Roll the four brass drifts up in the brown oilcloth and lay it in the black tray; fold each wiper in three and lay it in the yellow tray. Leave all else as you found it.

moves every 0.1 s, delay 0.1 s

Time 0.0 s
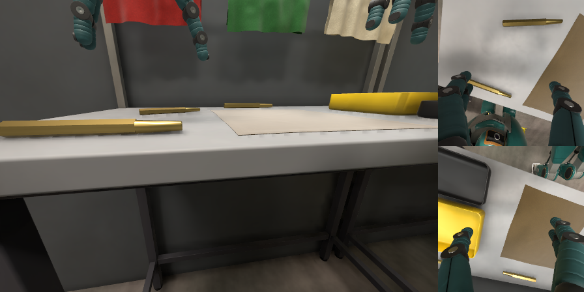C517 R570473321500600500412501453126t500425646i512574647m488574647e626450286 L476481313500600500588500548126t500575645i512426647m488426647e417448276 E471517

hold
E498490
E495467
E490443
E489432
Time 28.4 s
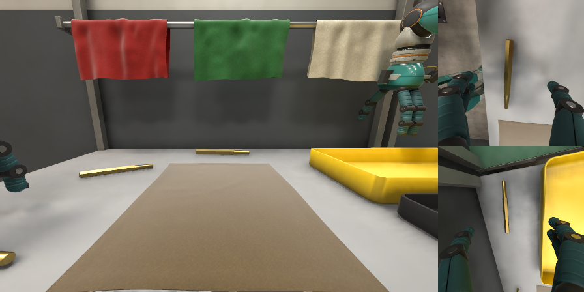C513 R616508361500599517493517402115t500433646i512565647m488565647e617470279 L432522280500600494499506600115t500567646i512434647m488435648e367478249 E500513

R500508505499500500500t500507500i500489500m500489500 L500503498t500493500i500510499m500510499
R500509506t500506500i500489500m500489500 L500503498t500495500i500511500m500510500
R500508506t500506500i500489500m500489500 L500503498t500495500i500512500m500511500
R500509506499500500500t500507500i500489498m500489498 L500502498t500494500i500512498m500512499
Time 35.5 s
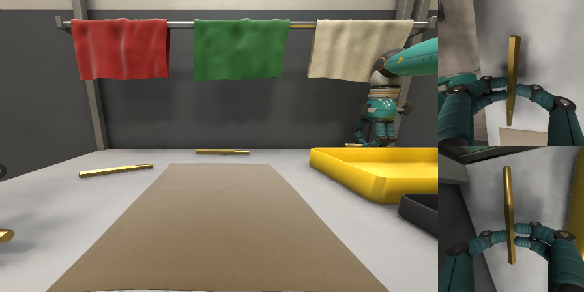C513 R616528369500599510492510401009t500486629i512512630m488512630e604475289 L433528278500600494499506600010t500515630i512488631m488488631e367480248 E500513

Rt500504498i500497498m500497499
hold
R500499500
R499494498501500500500 L504498501
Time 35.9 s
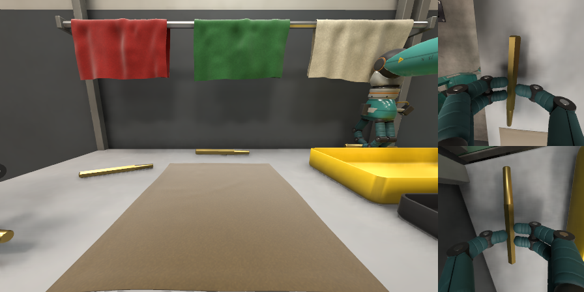C513 R616528369500599510492510401008t500486630i512512631m488511631e604475289 L433528278500600494499506600010t500515630i512488631m488488631e367480248 E500513

R499486496502500500500 L511496504501500500500
R498478493503499500500 L519494507
R495473488504498500500 L525492509501501500500e516506532
R490476482502498500500 L528494509e518496534
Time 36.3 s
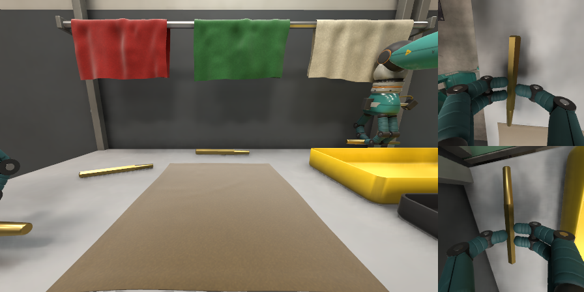C513 R616523368500599513492513401008t500486630i512512631m488511631e609474286 L437527280500600495499505600010t500515630i512488631m488488631e370483254 E500513

R485481477499498500500 L529496508501500500500e520496533
R480487476497497500500 L529498507e521498531
R478490476496497500500 L530499507501500499500e523498530
R477493475496497500500 L530499506e524501528
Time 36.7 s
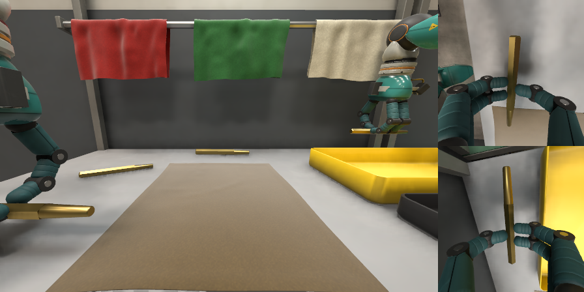C513 R610514359500599514496514401008t500486630i512512631m488511631e618472278 L449525283500600496500504600010t500515630i512488631m488488631e378482268 E500513

R477495475497497500500 L530499505501500500500e525497527
R476496475497498501500 L530499505e527495526
R476499475497499501500 L530500505e527496524
R475500476497499501500 L530500505e527493522
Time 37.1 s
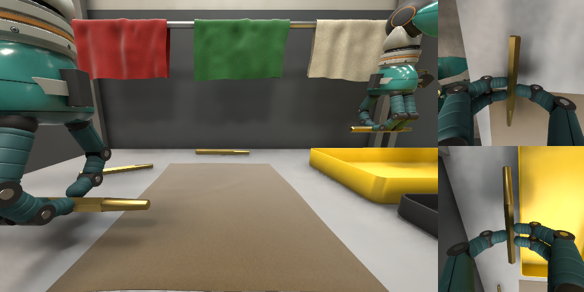C513 R600512348500600509499509400008t500486630i512512630m488511631e623472274 L462525286500600498500502600010t500515630i512488631m488488631e390481280 E500513

R475499476497500500500 L530500505501500499500e527494520
R475500476 L530500505e529500518
R475501476498500501500 L530500504501500500500e530503517
R475500477497500501500 L530500504i500505497m500502500e531500516
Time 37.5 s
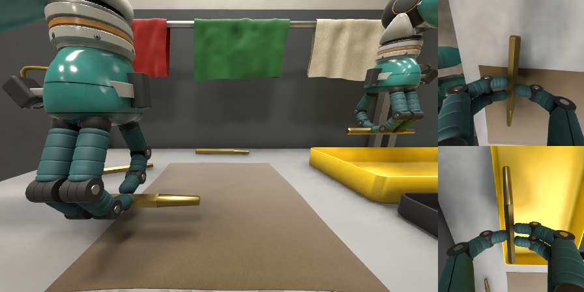C513 R589512337501600506500506400008t500486630i512512630m488511631e625472271 L475525288500600498500502600010t500515630i512488631m488488631e402480290 E500513

R475501477 L530501503e529492514
R474501477498500500500 L530501503501500499500e528489512
R474500477498500500500e499495501 L530500504e529493511
R476502479497500501500e498496503 L526505502
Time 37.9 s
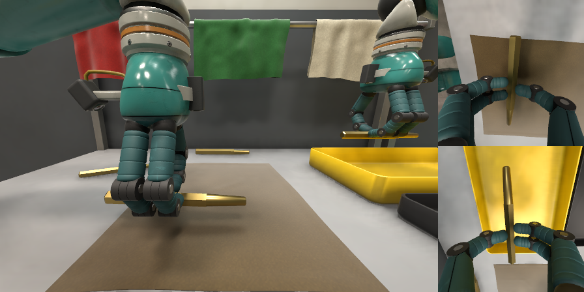C513 R578512327500600504500504400008t500486630i512512630m488511631e625472270 L488526290500600499499501600010t500515630i512488631m488488631e415478296 E500513

R479501482 L521509502
R483501486498499500500 L515510501
R487501490 L510509501
R493501494 L506505500
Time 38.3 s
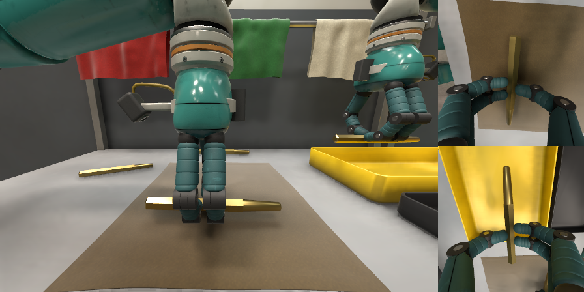C513 R569513319500600500500500400008t500486630i512512630m488511631e624472272 L498529291500600500499500600010t500515630i512488631m488488631e425480299 E500513

R497500497
hold
hold
L499502500
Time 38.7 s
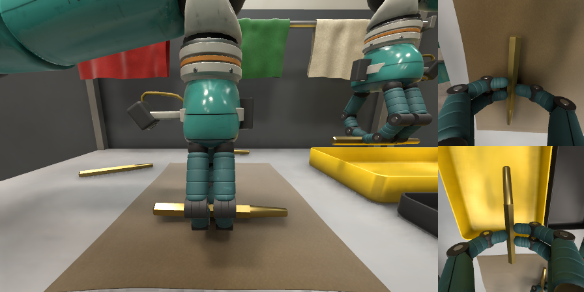C513 R567513318500600500500500400008t500486630i512512630m488511631e624472272 L499530292501600500500500600010t500515630i512488631m488488631e425480299 E500513

L500504500
L500505500
L500504500
L500503500
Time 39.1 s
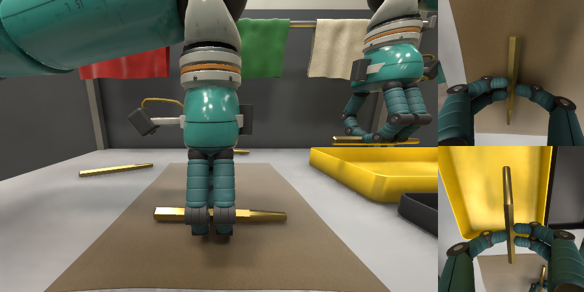C513 R567513318500600500500500400008t500486630i512512630m488511631e624472272 L499532292501600500500500600010t500515630i512488631m488488631e425482299 E500513

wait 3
Lt500498499i500502499m500501500
Lt500500501i500501500m500501500
Lt500502500i500498500m500498500
Lt500503500i500497500m500497500
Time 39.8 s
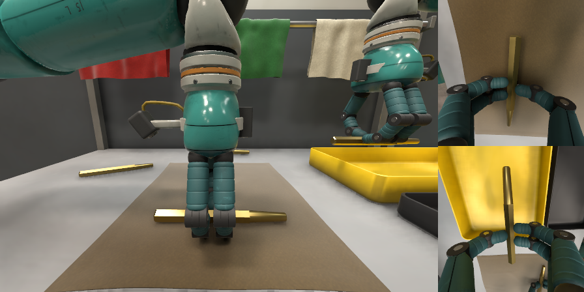C513 R567513318500600500500500400008t500486630i512512630m488511631e624472272 L499533292501600500500500600009t500515630i512488630m488488631e425482299 E500513

Lt500505500i500495500m500495500
Lt500506500i500493500m500492500
Lt500504500m500494500
hold
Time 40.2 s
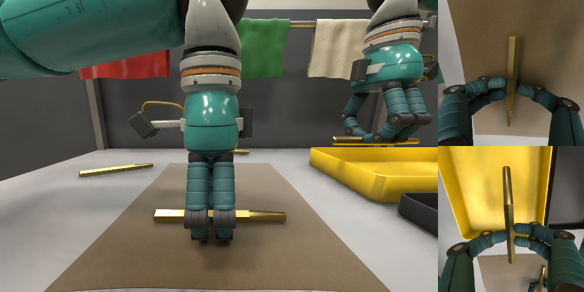C513 R567513318500600500500500400008t500486630i512512630m488511631e624472272 L499533292501600500500500600019t500519630i512484630m488483631e425482299 E500513

hold
hold
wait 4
R494500497 L500492500
R486500493 L499484500
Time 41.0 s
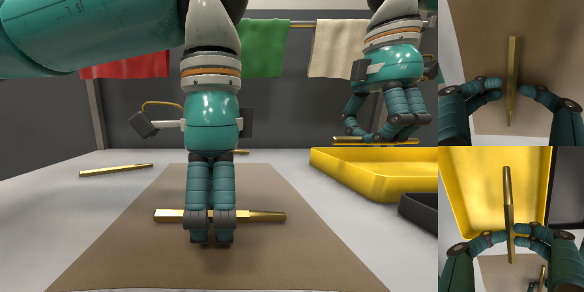C513 R567513318500600500500500400008t500486630i512512630m488511631e624472272 L499533292501600500500500600025t500522630i512480630m488480631e425482299 E500513

R479501489 L493479502500497501500
R474502486e491497510 L486480506500494500500
R471502486e490493511 L478485510500493500500
R471502486e488497513 L472491512500493500500
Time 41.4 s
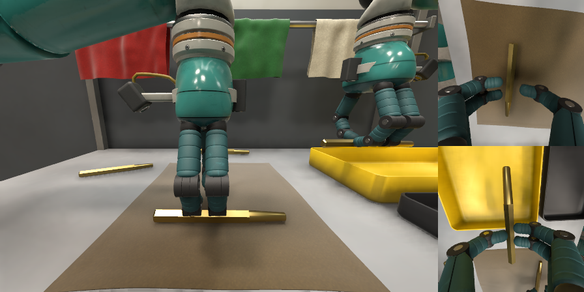C513 R558514313501600500500500400008t500486630i512512630m488511631e620471277 L495524293501600500494500600025t500522630i512480630m488480631e420476298 E500513

R471503487 L469495514500494500500
R471504487 L469496515500494500500
R471503488 L469497515500495500500
R471505488 L469498515500495501500
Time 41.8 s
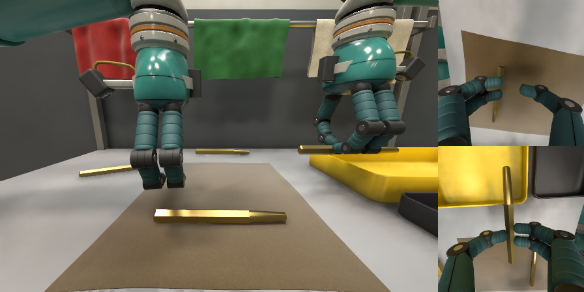C513 R547516308501600500500500400008t500486630i512512630m488511631e615473282 L484522298501600500486500599025t500522630i512480630m488480631e410475294 E500513

R471506488 L469498516500495501500
R471506488499500501500e480499514 L470499516500495500500
R471506489e480493514 L471499517500495500500
R471506490e478496514 L471499518500495500500
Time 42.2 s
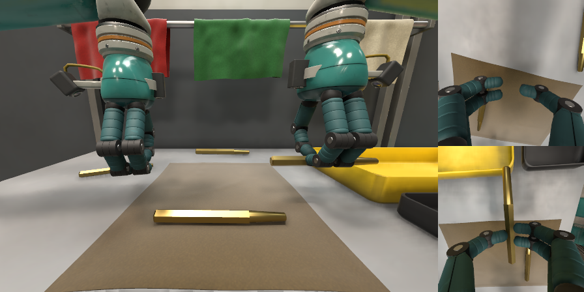C513 R533518302500600500500500400008t500486630i512512630m488511631e604473290 L469521306501600500477500597025t500522630i512480630m488480631e396473286 E500513

R471507490 L472501520500495500500
R471506492 L473500522501494501500
R470507493 L475501523500494501500
R470506494 L477501524500494500500
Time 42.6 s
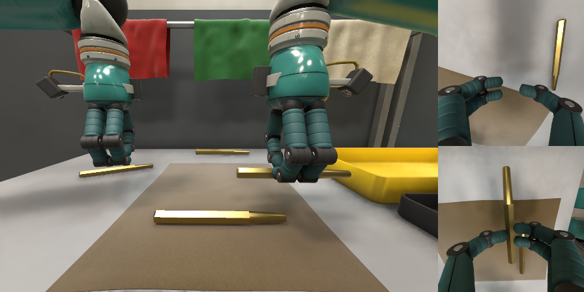C513 R522522298500600500500500400008t500486630i512512630m488511631e595475294 L458521313500600500471500596025t500522630i512480630m488480631e391472283 E500513

R470506495 L477502525500494500500
R470506496 L478503525501495500500
R472505496 L481505523501494500500
R476504497 L485507520500494500500
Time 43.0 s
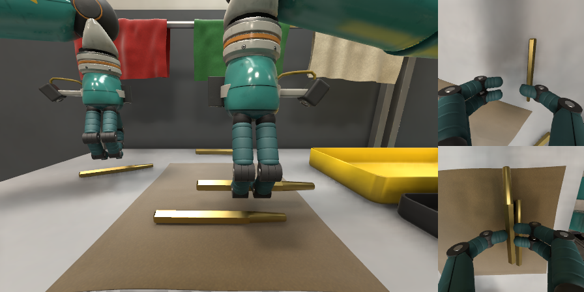C513 R508524296500600500500500400008t500486630i512512630m488511631e582477299 L448522324501600500463501593025t500522630i512480630m488480631e388472280 E500513

R482503499 L491509513500496501500
R488502499 L497509506
R494501499 L500506501
hold
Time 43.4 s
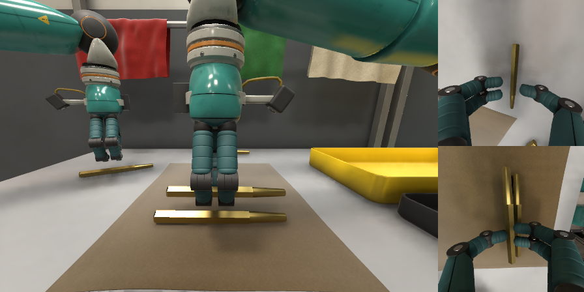C513 R500526295500600500500500400008t500486630i512512630m488511631e574478301 L444525330500600500457500590025t500522630i512480630m488480631e389474280 E500513

hold
hold
R500502500 L499505502
R500505501 L498510503
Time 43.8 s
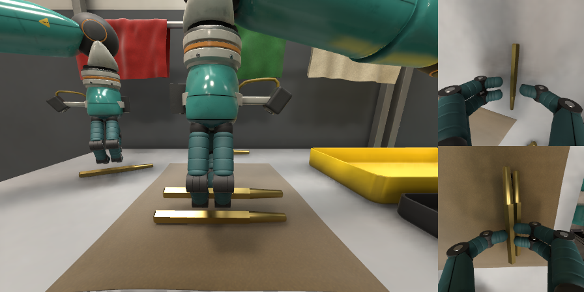C513 R500526295500600500500500400008t500486630i512512630m488511631e574479301 L444526330500600500457500590025t500522630i512480630m488480631e389474280 E500513

R500506501 L499512502
R500506500 L500512501
R500506500 L500512501
R500505500 L500511500
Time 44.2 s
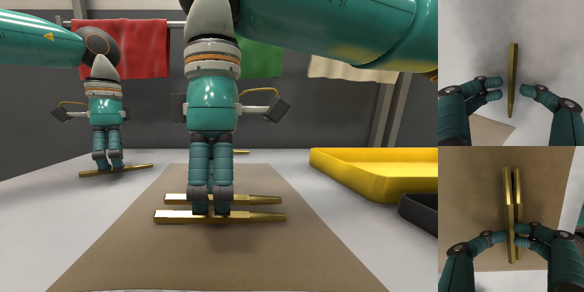C513 R500529295500600500500500400008t500486630i512512630m488511631e574480301 L444531331500600500457500590025t500522630i512480630m488480631e389476280 E500513

R500503500 L500507500
hold
hold
hold
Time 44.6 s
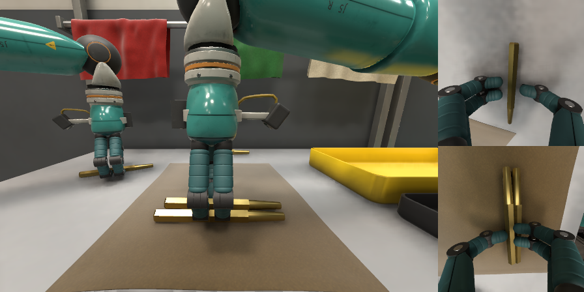C513 R500530295499600500500500400008t500486630i512511630m488511631e574481300 L444534331500600500457500590025t500522630i512480630m488480631e389478280 E500513

Rt500503498i500498499 Lt500494499i500504500m500505499
Rt500501500i500499500m500499500 Lt500493499i500505500
Rt500499500i500501500m500501500 Lt500494500m500505500
Rt500498500i500502500m500502500 Li500505500m500505500
Rt500496500i500504500m500504500 Lt500501500i500505500m500505500
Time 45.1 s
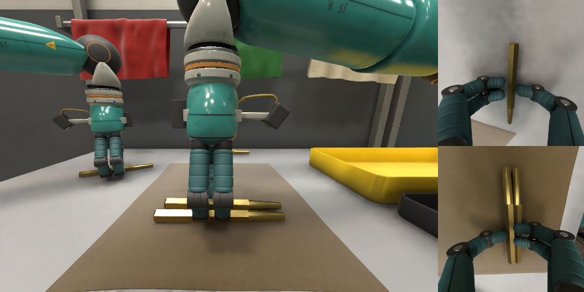C513 R500530295499600500500500400009t500485630i512512630m488511631e574481300 L444534331500600500457500590014t500515629i512484630m488485631e389478280 E500513

Rt500496499i500505500m500505500 Lt500503500i500505500m500505500
Rt500495499i500507500m500507500 Lt500501500i500500499m500501500
Ri500505500 Lt500498499i500500499m500500499
Rm500504500 Lt500495498i500501499m500501499
